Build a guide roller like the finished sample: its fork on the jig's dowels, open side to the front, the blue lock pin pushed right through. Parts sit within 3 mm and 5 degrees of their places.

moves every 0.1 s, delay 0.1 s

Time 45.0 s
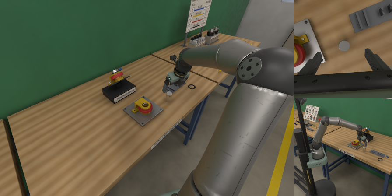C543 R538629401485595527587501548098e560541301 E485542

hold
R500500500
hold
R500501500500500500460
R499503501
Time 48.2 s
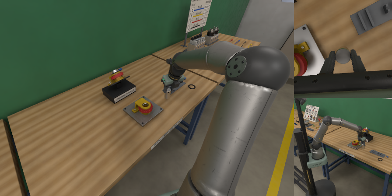C543 R532632402488595527593501538034e557543305 E485542

R476487484499518499500
R476490484499518500500
R477491483499518500500
R476492483500518500500
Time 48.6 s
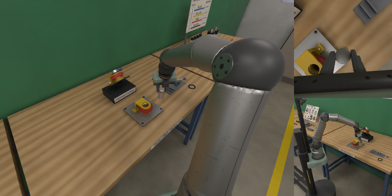C543 R521627395496596528599500511034e545537298 E485542

R476492483500518500500
R477492483500518500500
R476492483501518500500
R476493484502518499500
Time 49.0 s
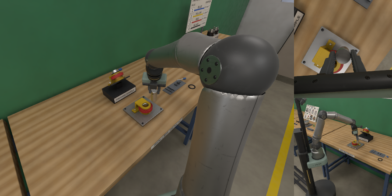C543 R511624388505596528599500483034e537534293 E485542

R478495485502517499500
R481498487501514500500
R487502490501510501500
R492505494501506500500
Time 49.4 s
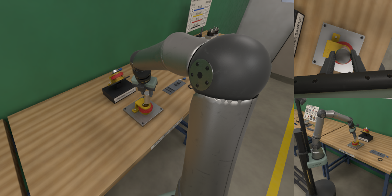C543 R502623381512595528592500461034e532533290 E485542

R497504497
hold
hold
hold
hold
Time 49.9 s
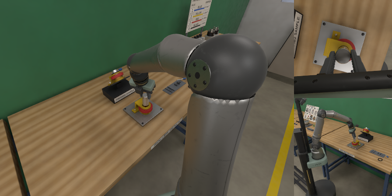C543 R501625380513595528591500458034e531533290 E485542

R500500500
R500503501e504502504
R500504500
R500504500
R499504499
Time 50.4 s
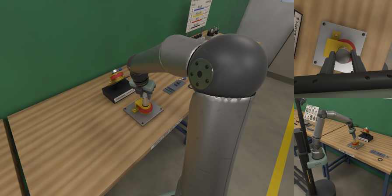C543 R501626380513595528591500458034e532533291 E485542

R500504500
R500499500
R500497500
hold
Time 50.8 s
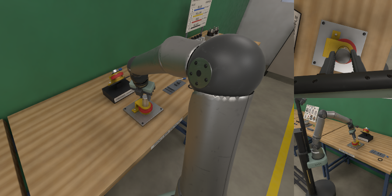C543 R501628380513595528591500458034e532533292 E485542

hold
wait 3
R500500500
R500502500
R500504500
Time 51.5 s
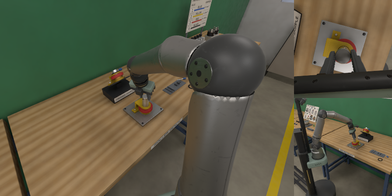C543 R501627380513595528591500458034e532533292 E485542

R500504500
R500503500
R500503500
R500504500
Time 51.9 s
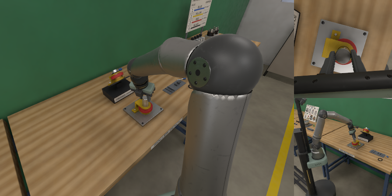C543 R501630380513595528591500458034e532534293 E485542

R500504500
R500504500500501500500
R501504500
R501504500
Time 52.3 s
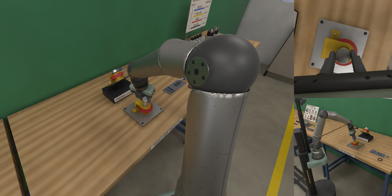C543 R501632380513595528590500457034e532534294 E485542

R500503500
R500504500
R500504500
R500504499
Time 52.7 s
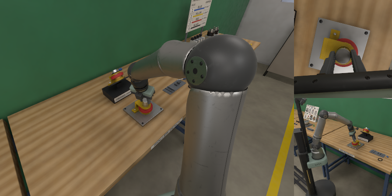C543 R501634380513595528590500457034e532534295 E485542

R500506500
R501507500
R500504500
R500503500
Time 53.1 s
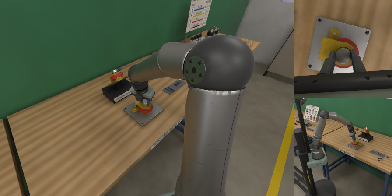C543 R501637380513595528590500457034e532535296 E485542

R500503500
R500502500
hold
hold
R500502500499500501540
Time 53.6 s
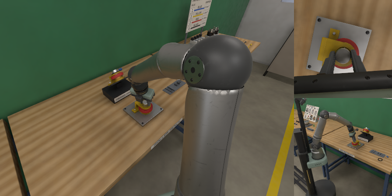C543 R501638381513595528590500457034e532535297 E485542

R500500500
R500500500500500500500
R500499499
hold
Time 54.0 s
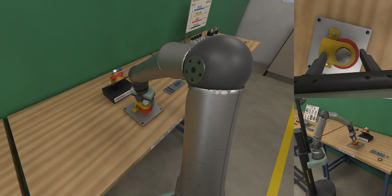C543 R501637380513595528590500457074e532535297 E485542

hold
hold
hold
R500494500
R503487501
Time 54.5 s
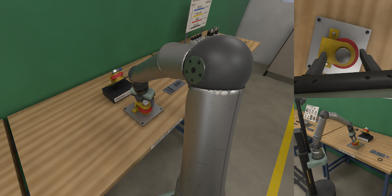C543 R501637380513595528590500457074e532535296 E485542

R513480508
R524479517499501501500
R534488524498503501500
R540498529498503501500
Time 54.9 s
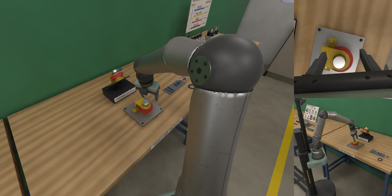C543 R508629386512595527590501456074e533534294 E485542

R542503531498502501500
R543504531498502501500e520512524
R542505531498503501500e521514524
R543505531499503501500e519516524
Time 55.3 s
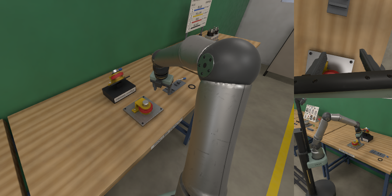C543 R527630399512597523588501453074e540538303 E485542

R542504531499503501500e518517524
R542504531499503501500e519519525
R543505531498503501500
R543504530
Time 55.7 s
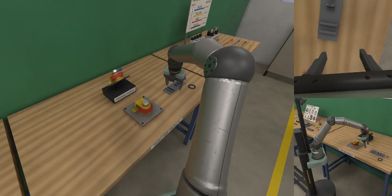C543 R545632413511597520586501449074e549546314 E485542

R542504531499502501500
R542504531499503501500
R543506531498503500500
R542506530498503500500
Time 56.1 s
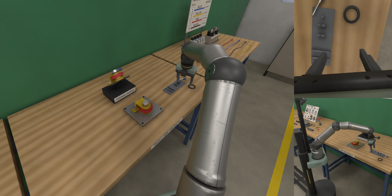C543 R564634427510598517584501445074e556558326 E485542

R538509529499502501500
R534511525500502500500
R522512516500502500500
R509512508
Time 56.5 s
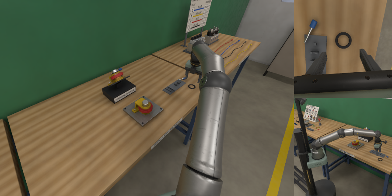C543 R580638438510599514582500443074e561577339 E485542

R503507503
hold
hold
R501504501
R501509502
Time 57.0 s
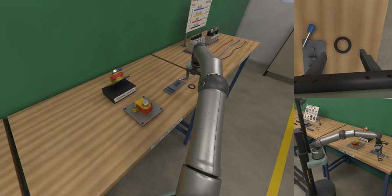C543 R581641440510599514582500442074e561581342 E485542

R502517504
R503522504
R503522504
R502518503
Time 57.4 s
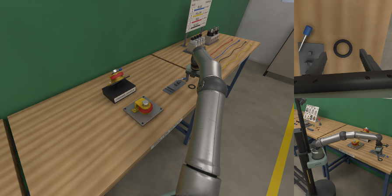C543 R582647441510599514582500442074e562585343 E485542

R501513502
R501509501
R501505501
hold
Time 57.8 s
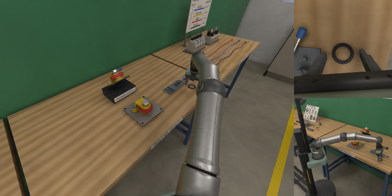C543 R582654442510599514582500442074e562588345 E485542

hold
hold
R500500500500500500460
R500500500500500500460
R500500500500500500460
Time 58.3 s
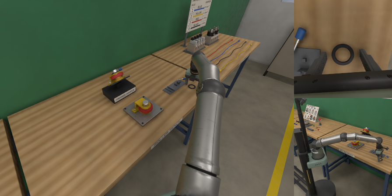C543 R583654442510598514582500442069e562588345 E485542

R500500500500500500460
R500500500500500500490
R500500500500500500490
R500500500500500500490
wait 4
R499493499
R496486497500499500500
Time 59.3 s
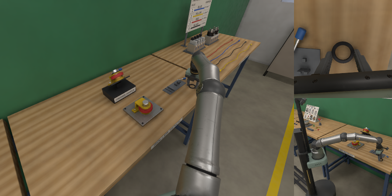C543 R582654442510599514582500442049e562588345 E485542

R486480489500497500500e501475488
R474478481500496500500e499461480
R465480474500495500500e494454475
R460486470499494500500e491456474
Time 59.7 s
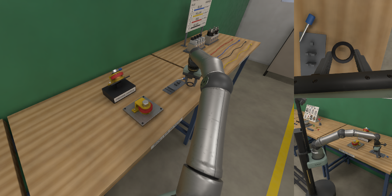C543 R574645436509598515584500446049e562577339 E485542

R458489468499494500500e490461474
R457489468499493500500
R457490469499493501500
R457490469499493501500
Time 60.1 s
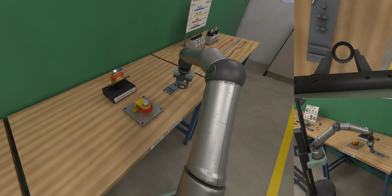C543 R556641422508598515589500455049e557559327 E485542

R457490469500493500500
R457490468500494500500
R457490468499494501500
R457489469499493501500
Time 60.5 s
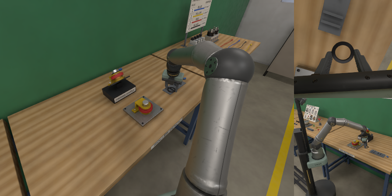C543 R537636408506598516593500464049e550548316 E485542

R458489469500493500500e487484477
R458490469500493500500
R458491469499494500500
R457491469499494500500
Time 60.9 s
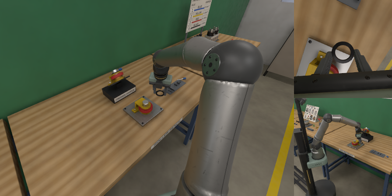C543 R519632394504598517597500474049e544540306 E485542

R461493471500494500500
R466496475500494501500
R477502483500496501500
R487507491500498500500
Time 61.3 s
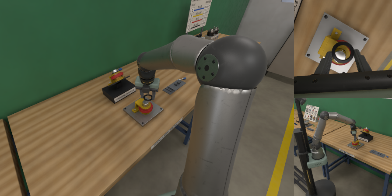C543 R503629382503598517598500483049e538536298 E485542

hold
R499502499
hold
hold
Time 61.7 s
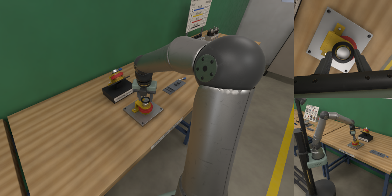C543 R501631380503598517599500483049e536535297 E485542

hold
R499501499
R499503498
R500504498
R500505498
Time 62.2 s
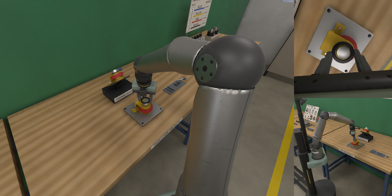C543 R500632380503598517599500483049e536535297 E485542

R499505498
R500505499
R501505500
R500506500
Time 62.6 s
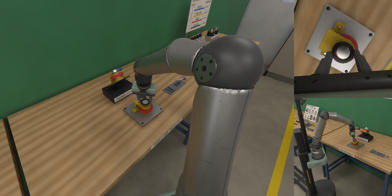C543 R500634379503598517599500483049e536535297 E485542

R500505500
R500505500
R500505500
R500506500
